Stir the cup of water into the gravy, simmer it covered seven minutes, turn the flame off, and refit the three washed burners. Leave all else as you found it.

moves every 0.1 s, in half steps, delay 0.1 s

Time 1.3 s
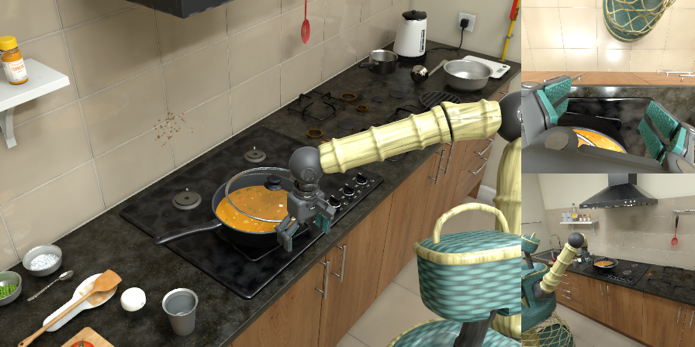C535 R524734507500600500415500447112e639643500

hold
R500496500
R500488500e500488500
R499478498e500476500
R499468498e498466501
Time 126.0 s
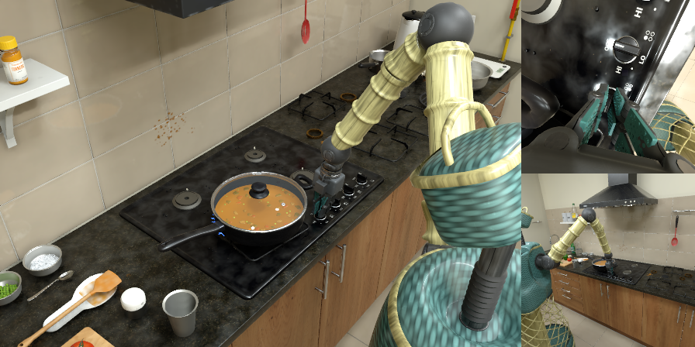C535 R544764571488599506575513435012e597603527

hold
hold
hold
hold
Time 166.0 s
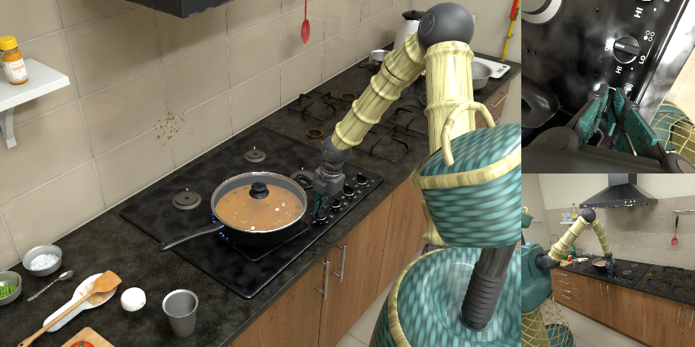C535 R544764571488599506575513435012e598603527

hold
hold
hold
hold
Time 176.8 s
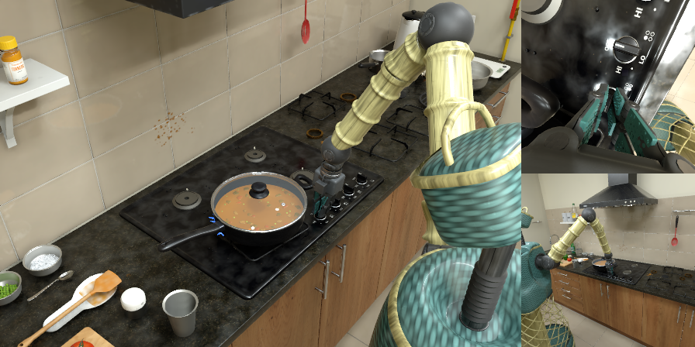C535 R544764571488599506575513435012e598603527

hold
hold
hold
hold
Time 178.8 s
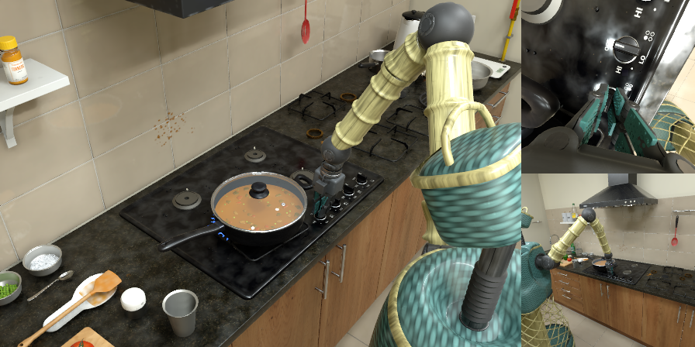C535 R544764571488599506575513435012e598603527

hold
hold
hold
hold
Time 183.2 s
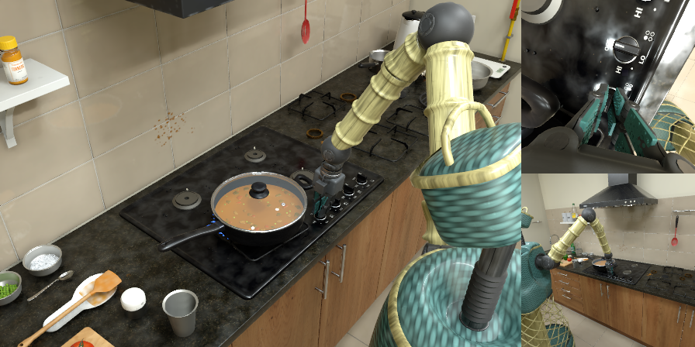C535 R544764571488599506575513435012e597603527

hold
hold
hold
hold
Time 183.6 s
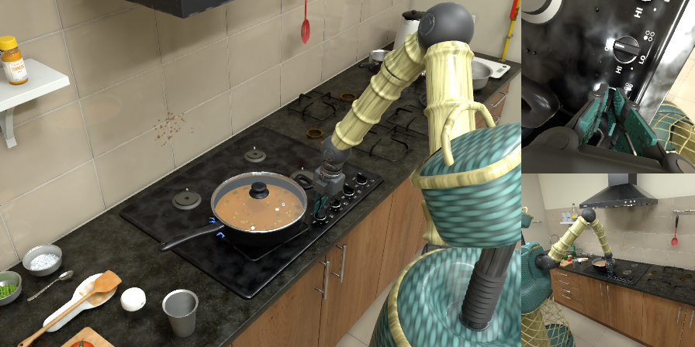C535 R544764571488599506575513435012e598603527

hold
hold
hold
hold
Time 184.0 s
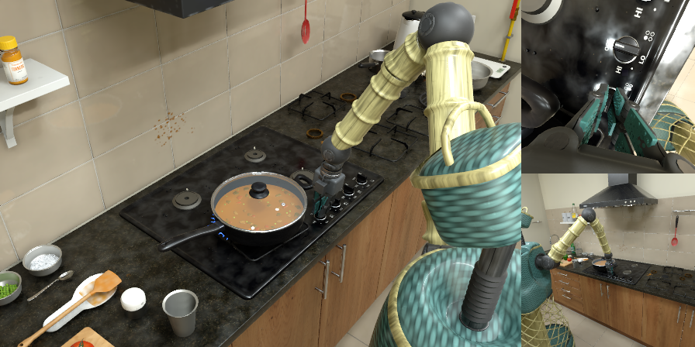C535 R544764571488599506575513435012e598603527

hold
hold
hold
hold
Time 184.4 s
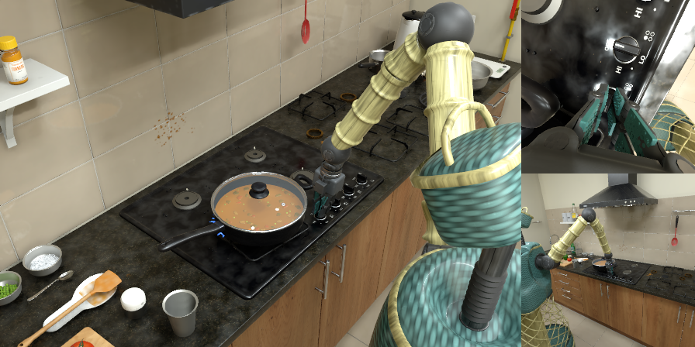C535 R544764571488599506575513435012e597603527

hold
hold
hold
hold
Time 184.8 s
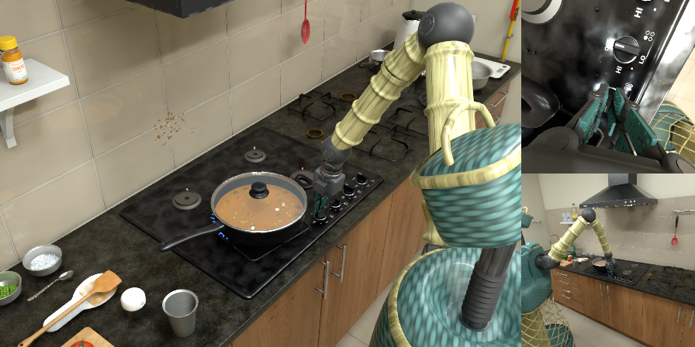C535 R544764571488599506575513435012e598603527

hold
hold
hold
hold
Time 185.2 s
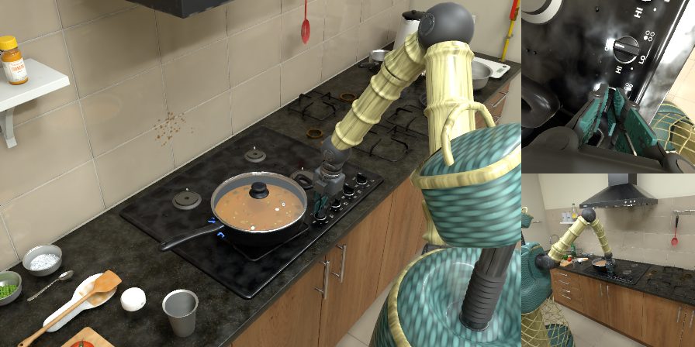C535 R544764571488599506575513435012e598603527

hold
hold
hold
hold
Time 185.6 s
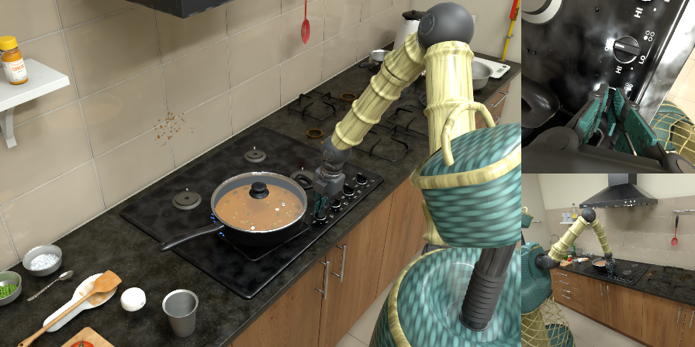C535 R544764571488599506575513435012e597603527

hold
hold
hold
hold
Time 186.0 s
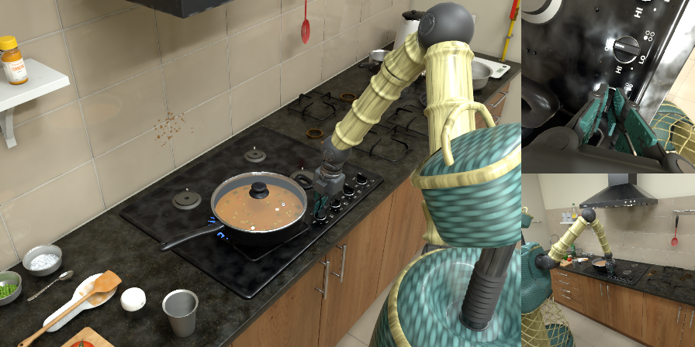C535 R544764571488599506575513435012e598603527

hold
hold
hold
hold
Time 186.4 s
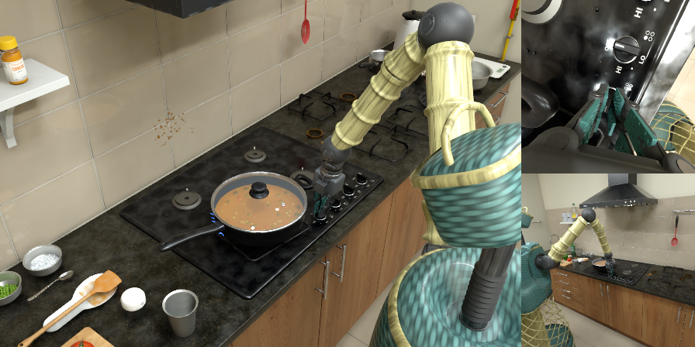C535 R544764571488599506575513435012e598603527

hold
hold
hold
hold
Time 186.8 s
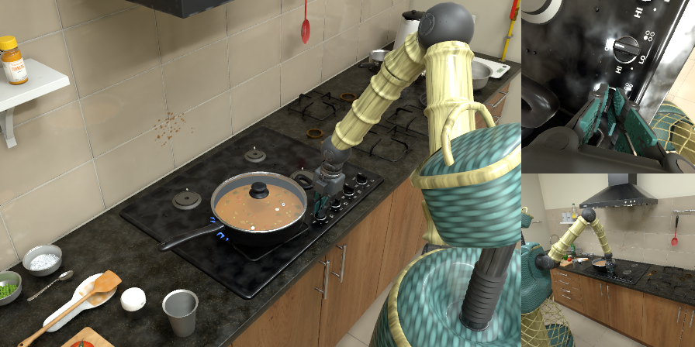C535 R544764571488599506575513435012e597603527

hold
hold
hold
hold
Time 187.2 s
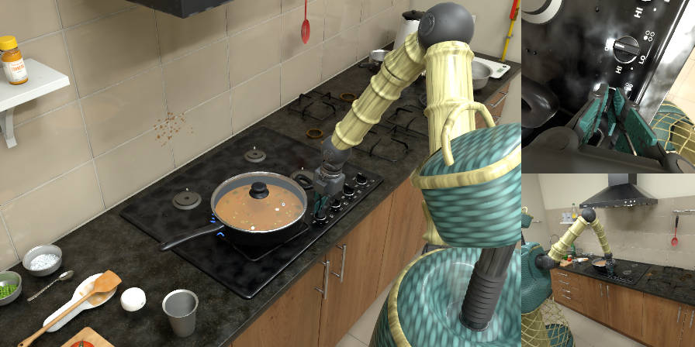C535 R544764571488599506575513435012e598603527

hold
hold
hold
hold
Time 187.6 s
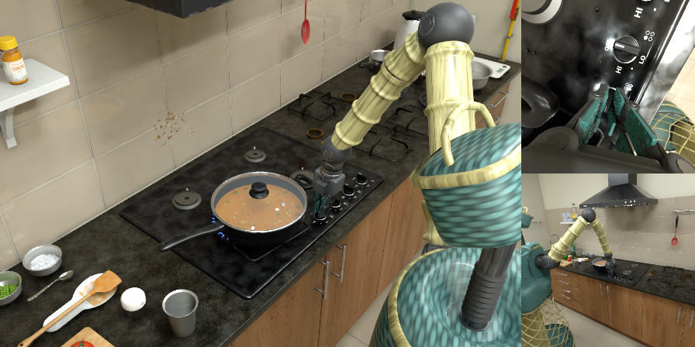C535 R544764571488599506575513435012e598603527

hold
hold
hold
hold
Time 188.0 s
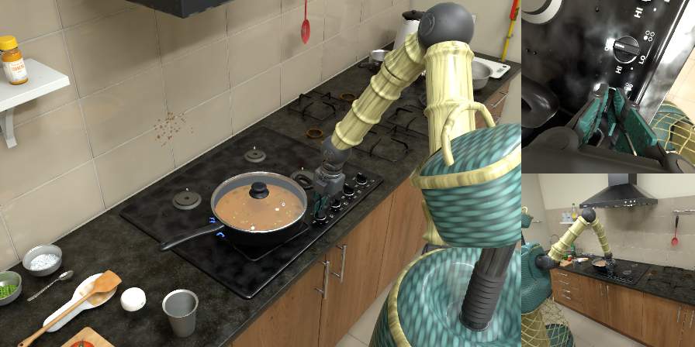C535 R544764571488599506575513435012e597603527

hold
hold
hold
hold
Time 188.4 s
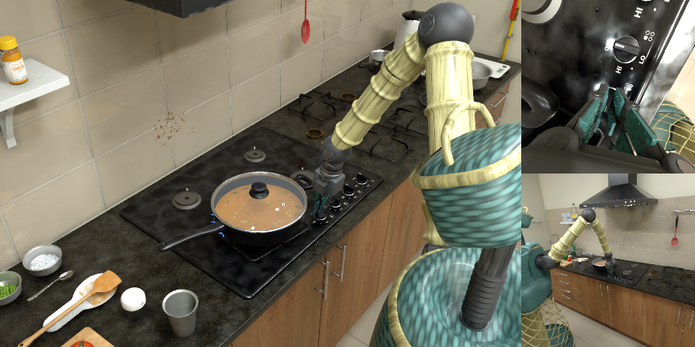C535 R544764571488599506575513435012e598603527

hold
hold
hold
hold
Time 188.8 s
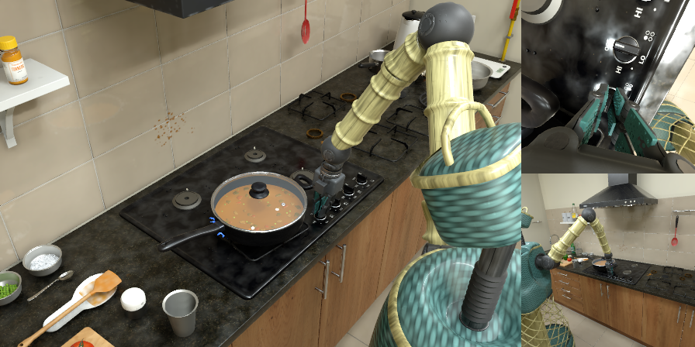C535 R544764571488599506575513435012e598603527

hold
hold
hold
hold
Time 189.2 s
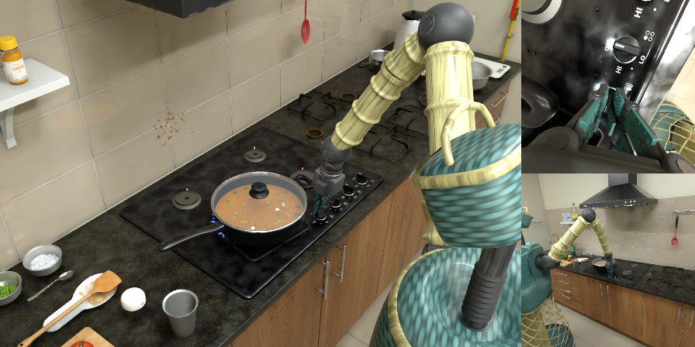C535 R544764571488599506575513435012e597603527

hold
hold
hold
hold
